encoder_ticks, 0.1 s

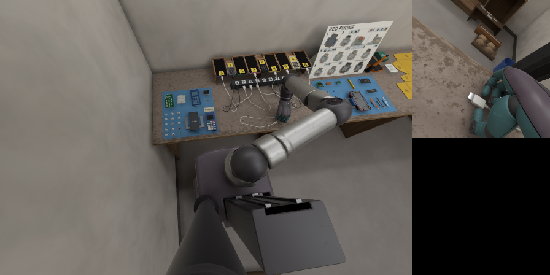R joints 68 86 55 64 106 -98 -7, 380 -392 -2, 0 0 -100, -100 4 0, 14, tips 18 26 106, 17 68 108, 6 43 74, -10 40 66, -21 39 60. Torso joints 734. Base. Camera -3 144 793, 36 -5 -93, -13 -99 0
2820,3022,2670,2778,3258,938,1964,14,18,26,106,17,68,108,6,43,74,-10,40,66,-21,39,60,734,0,0,2048

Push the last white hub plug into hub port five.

2817,3029,2667,2773,3256,943,1964,14,18,26,106,17,68,108,6,43,74,-10,40,66,-21,39,59,734,0,0,2048
